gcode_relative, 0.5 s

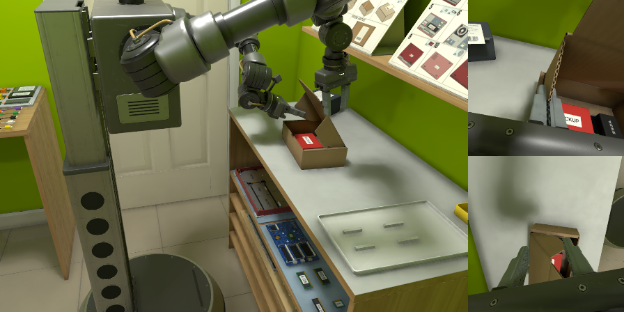R 583 -137 219, 16 -1 -99, -97 -21 -16, 52. L 595 102 101, 92 -8 -38, -8 -100 2, 2. Base. Camera 15 -1040 633, 25 84 -49, 96 -27 1

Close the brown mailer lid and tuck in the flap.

T1 G91 G1 X25.0 Y105.7 Z14.5 A8.9 B8.6 C-12.7 S52.2
T2 G91 G1 X0.0 Y0.0 Z0.0 A0.0 B0.0 C0.0 S3.0
